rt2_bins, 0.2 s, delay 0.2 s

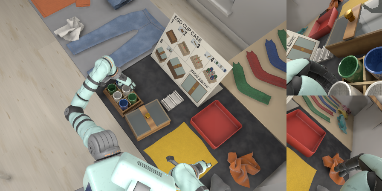R 405 9 198, 0 0 -100, 100 0 0, 81, tips 13 -10 103, 18 89 104, 3 90 105. L 305 526 80, 0 -1 -100, -81 58 0, 39, tips 13 -11 105, 18 -63 105, 4 -62 105. Base. Camera 150 -54 1228, 17 40 -90, 92 -40 0

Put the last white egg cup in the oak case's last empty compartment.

0 128 128 128 128 128 128 0 128 128 128 128 128 128 128 128 128 128 128 125 128 128 128 179 128 128 128 128 128 128 128 128 128 128 128 128
